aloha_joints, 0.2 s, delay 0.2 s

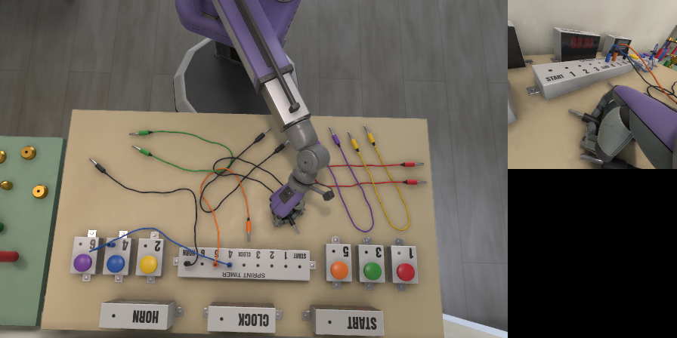R joints -49 83 101 -41 -62 107, 578 445 -4, 25 33 -91, 80 -60 0, 0, tips 18 34 103, 19 58 103, 7 35 85, -9 31 77, -18 32 69. Torso joints 528. Base. Camera 718 388 1120, -21 -9 -97, -38 92 0
[-0.851, 1.440, 0.101, -0.713, -1.082, 1.874, 0.00, 0.018, 0.034, 0.103, 0.019, 0.058, 0.103, 0.007, 0.035, 0.085, -0.009, 0.031, 0.077, -0.018, 0.032, 0.069, 0.528, 0.000, 0.000, 0.000]

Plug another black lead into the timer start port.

[-0.851, 1.457, 0.100, -0.708, -1.095, 1.862, 0.01, 0.021, 0.061, 0.085, 0.024, 0.036, 0.085, 0.007, 0.033, 0.079, -0.009, 0.029, 0.071, -0.016, 0.031, 0.062, 0.528, 0.000, 0.000, 0.000]
